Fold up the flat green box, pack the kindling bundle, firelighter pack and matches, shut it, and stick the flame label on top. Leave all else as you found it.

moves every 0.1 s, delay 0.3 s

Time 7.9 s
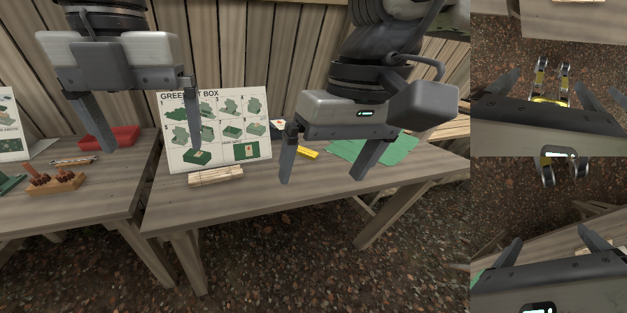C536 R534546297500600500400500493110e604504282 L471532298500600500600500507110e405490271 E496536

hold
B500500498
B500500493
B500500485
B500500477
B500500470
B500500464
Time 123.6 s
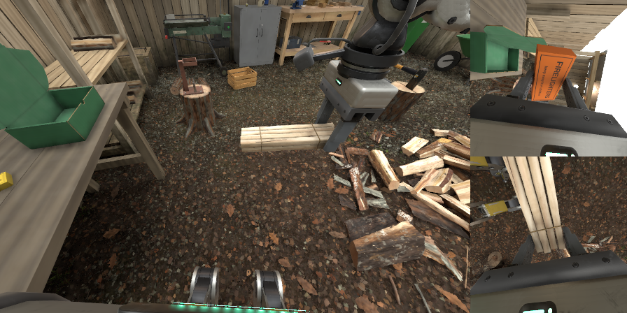C549 R546557312500600499501501600056e610510274 L365503316442517579504403524059e372536216 E503548

B573501508
B572500508
B572500509
B571501508
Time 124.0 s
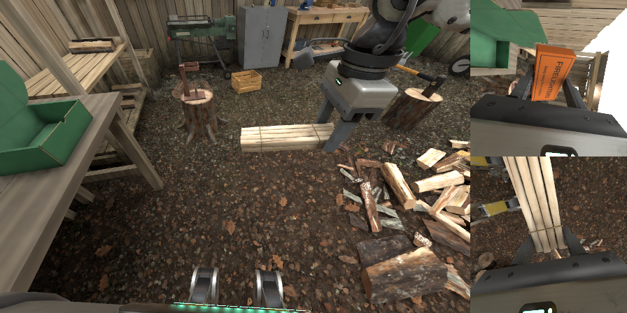C549 R546557312500600499501501600056e610510278 L365503316442517579504403524059e372536220 E503548

B569501508
B567501508
B565500507
B563500507
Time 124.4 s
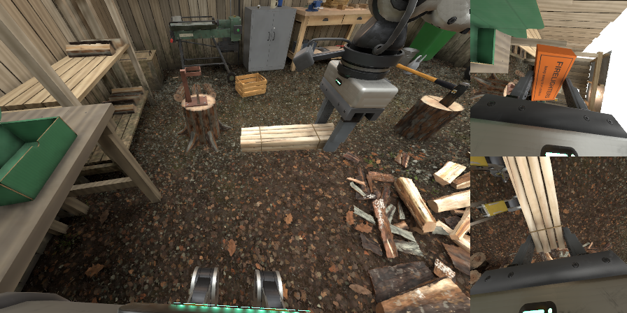C549 R546557312500600499501501600056e610510278 L365504316442517579504403524059e372536219 E503548

B561500507
B558501507
B554501506
B551500506
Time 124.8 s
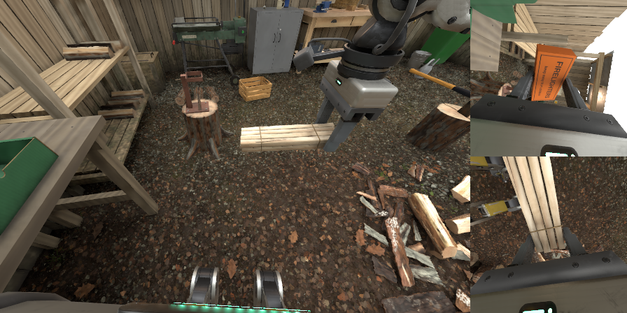C549 R546557312500600499501501600056e610510278 L365503316442517579504403524059e372536220 E503548

B547500505
B543500505
B540500504
B536500504
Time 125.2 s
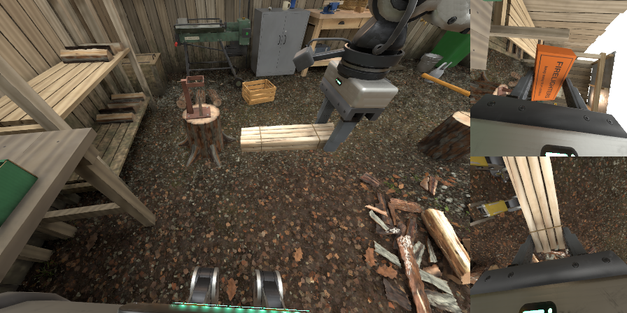C549 R546557312500600499501501600056e609510275 L365503316442517579504403524059e372536217 E503548

B531500504
B526500503
B522500502
B517500502
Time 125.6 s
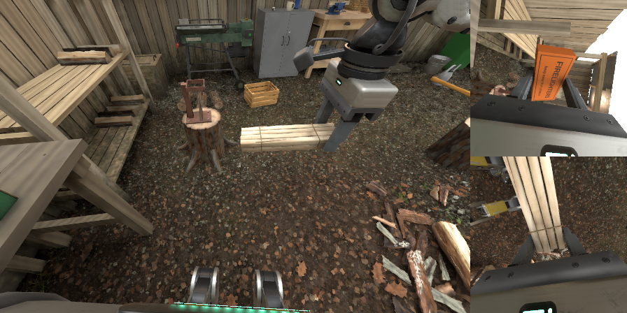C549 R546557312500600499501501600056e610510278 L365503316442517579504403524059e372536219 E503548

B513500502
B508500501
hold
hold
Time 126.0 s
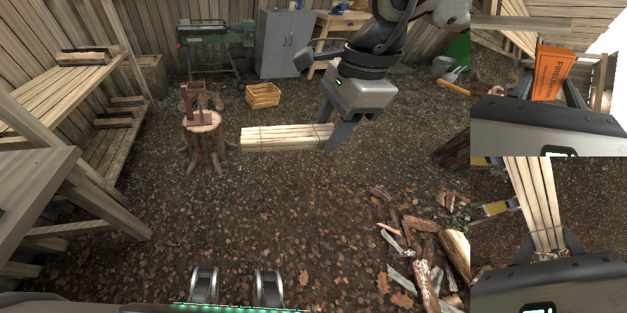C549 R546557312500600499501501600056e610510278 L365503316442517579504403524059e372536220 E503548

hold
hold
hold
L508473513510503510500
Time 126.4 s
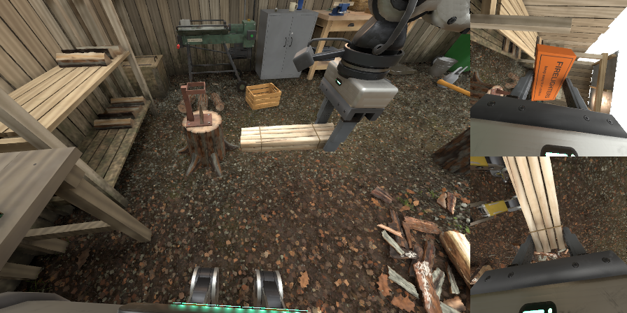C549 R546557312500600499501501600056e610510278 L365503316442517579504403524059e372536220 E503548

L517447525519507520500
L527441527520509524500
L534443523519511526500
L543448518518512527500
L550454515516513527500
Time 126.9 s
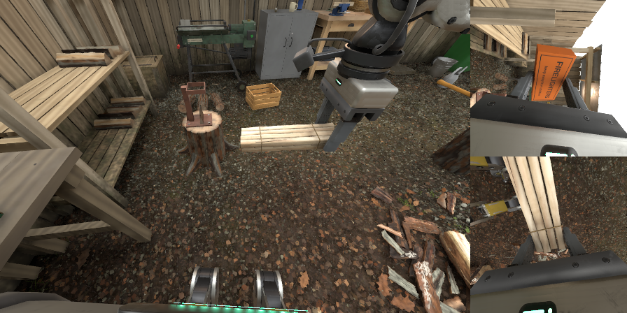C549 R546557312500600499501501600056e610510278 L370489323446492584524403506059e371533226 E503548

L556461512514513527500
L561468508513514527500
L565476505511515527500
L567483503509515528500
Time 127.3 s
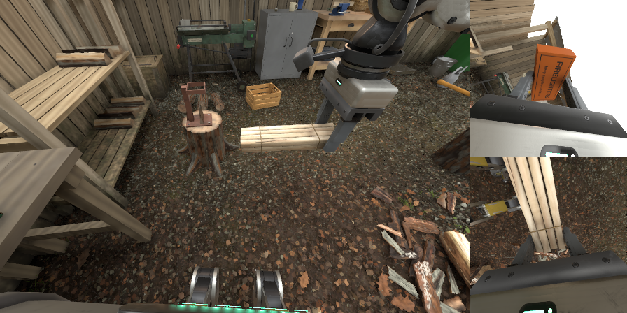C549 R546557312500600499501501600056e610510278 L390467331474453584558423475059e371530235 E503548

L568492501508514528500
L569500499507515528500
L569508497505515529500
L567515495505514530500
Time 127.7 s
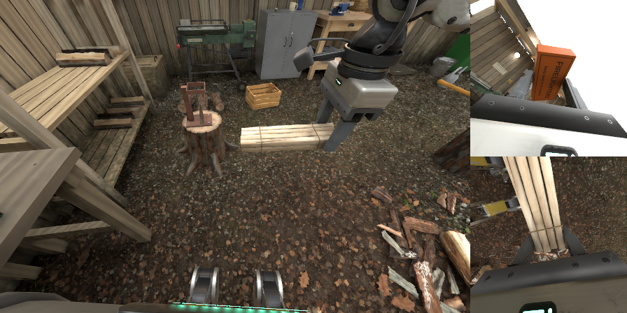C549 R546557312500600499501501600056e610510278 L420457334516438577576458450059e371527244 E503548

L565521492505514530500
L562528490505514531500
L556532486507513532500e507482514
L550537484508512533500e507485514
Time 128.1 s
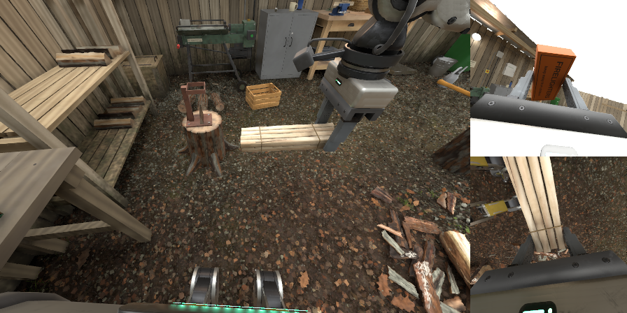C549 R546557312500600499501501600056e610510278 L450462332559450564572497431059e373523253 E503548

L542541483508512533500
L534541482509511533500
L525542482511510532500
L519541484513510532500
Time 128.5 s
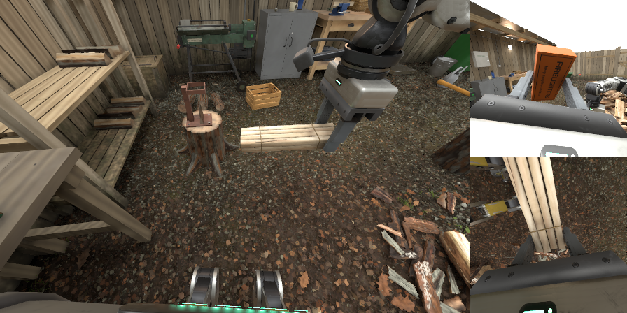C549 R546557312500600499501501600056e610510278 L474478326587481545549537421059e376516259 E503548

L512540487514509531500
L505539489515509531500
L499537491516509531500
L494534494517509530500
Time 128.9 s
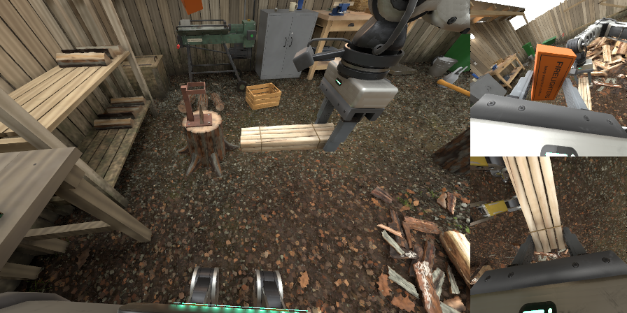C549 R546557312500600499501501600056e610510278 L485496319593521531510566426059e379511263 E503548

L490530496516510530500
L486527498516510530500
L481523501517510529500e506487501
L478520503516510530500e506487501
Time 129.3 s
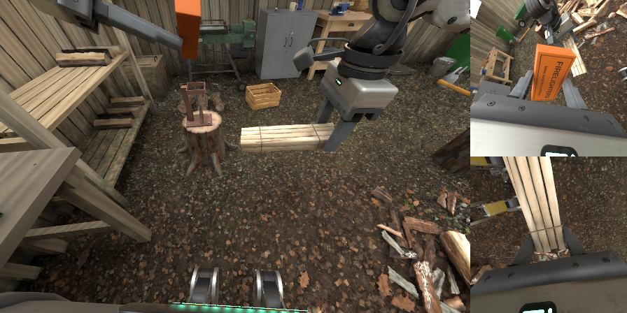C549 R546557312500600499501501600056e610510278 L483514315576559528460576449059e382506266 E503548

L475515504516510530500e506488501
L473512505515511530500e506488500
L470507505514511531500
L469502505514510531500
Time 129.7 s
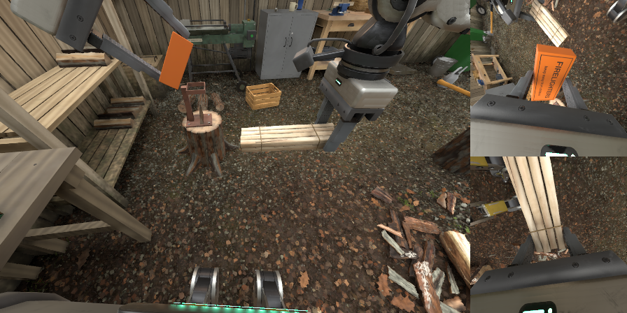C549 R546557312500600499501501600056e610510278 L473523317548580536422558476059e384501267 E503548

L468497505513510532500
L469494505511509530500
L481495503506505518500
L494498500502501506500
